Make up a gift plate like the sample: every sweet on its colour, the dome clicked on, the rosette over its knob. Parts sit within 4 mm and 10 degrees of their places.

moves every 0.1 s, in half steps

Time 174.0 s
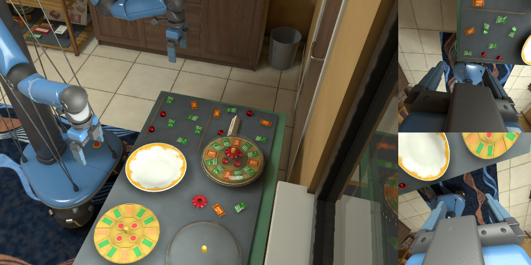C548 R416744450500600500462500407094e357709500 L483737571500600500462500407094e414702604

R500502500 L500502500
B501500499
B504500495
B508500490
B512499485
B516499480
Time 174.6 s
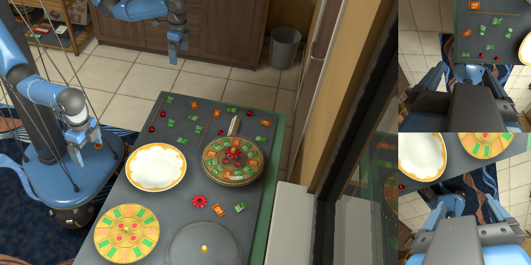C548 R415744447500600500460500409094e357709497 L485736566500600500460500408094e417702601

B519499476
B522499472
B525498469
B527498466
B529498463
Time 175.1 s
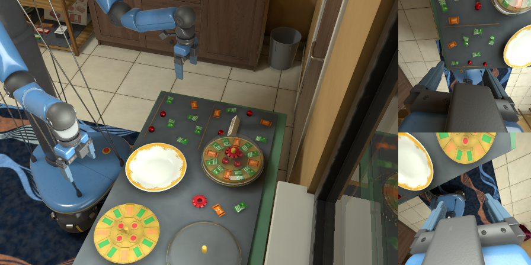C548 R410744432500600500450500414094e359709488 L493736542500600500450500413094e429702584

B530498461
B531497460
B532497459
B533497459
B532498459
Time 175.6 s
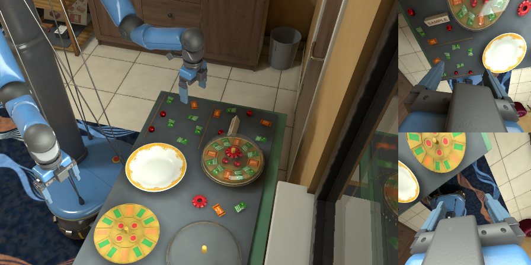C548 R400744412500600500437500422094e358709476 L500737508500600500437500422094e443702560

B531498461
B530498462
B528498464
B525498467
B523498471
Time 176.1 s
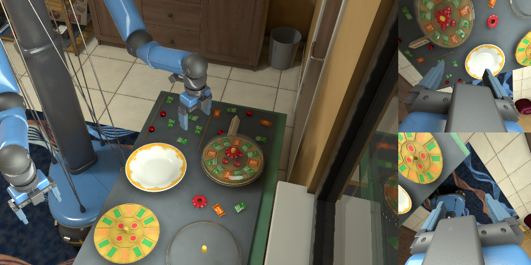C548 R389744395500600500427500432094e356709464 L501737476500600500427500432094e452702536

B520499475
B517499478
B514499483
B510499488
B506500493
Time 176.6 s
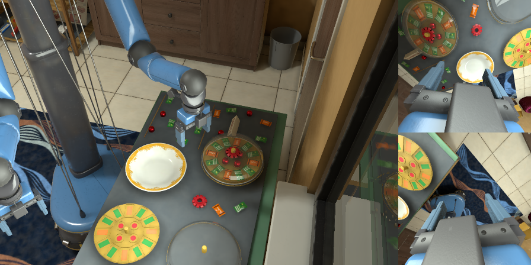C548 R383744387500600500422500437094e355709458 L500737460500600500422500437094e455702522

hold
hold
R504502504500500500460 L500502508
R528510509498498498460 L503514528500498500500
R558520514496496496460 L508530554
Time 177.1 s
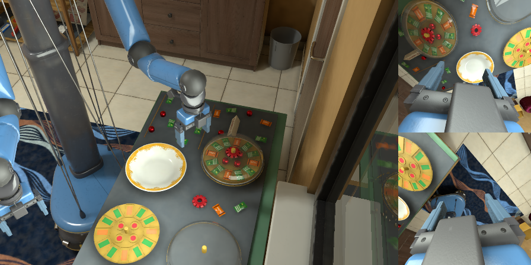C548 R384745387501600500422500438094e356709458 L500738461500600500422500438094e455703523

R587530519494494494500 L514542582500496500500
R605534527492494492500 L517548596500494500500
R613534531492494492460 L513548588
R613534531492494492460 L508542566500496500500
R613534529492492492472 L503526536
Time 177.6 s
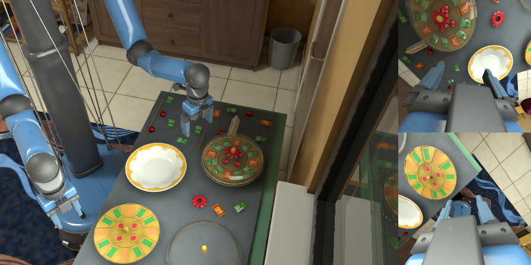C548 R412753394506600493425500433049e364709463 L503749482500600500424500435094e450712539

R613536527492492492500
R613536525492494492500 L500502498500500500500
R609538525492494492500
R595536521492494492500
R573532518494496494500
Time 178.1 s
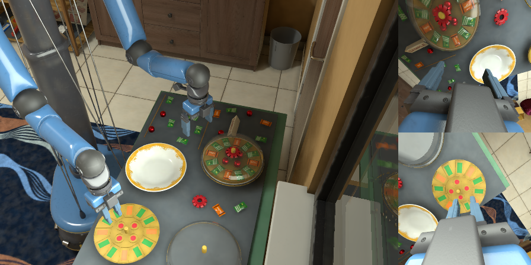C548 R439762400512598487430500429027e376705464 L503750483500600500425500434094e450713540

R538518511
R510506502
R498502498500500498500
hold
hold
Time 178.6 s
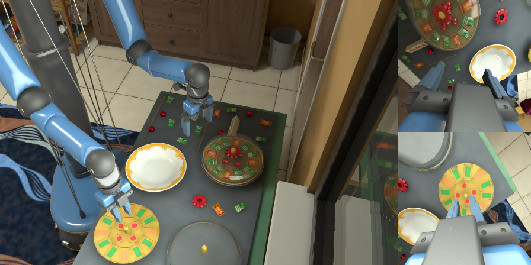C548 R446765402515598485430500428027e378704465 L503750484500600500425500434094e450713540

hold
R502504498 L502504500
hold
hold
L500502500
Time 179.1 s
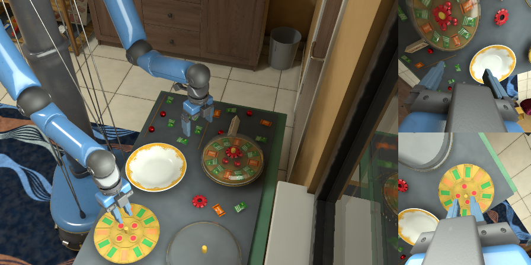C548 R446765402515598485430500428027e379704464 L504750483500600500425500434094e450713540

hold
hold
R500506500 L500506500
R500520500e500518500 L500520500e502516498
R500536500e498536500 L500536500e502534498
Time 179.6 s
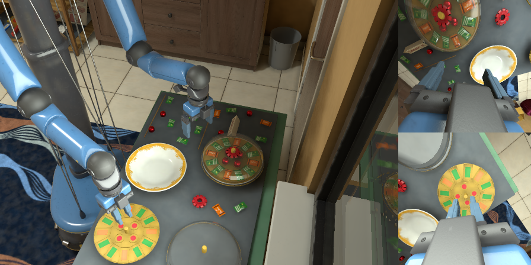C548 R446768402515598485430500428027e379705464 L504753484500600500425500434094e450714540

R500548500e498544500 L500548500e500544500
R500550500e500542500 L500550500e500542500
R500548500e500542500 L500548500e500540500
R500536500e500542500 L500536500e502540498
R500518500e500530500 L500518500e504528496
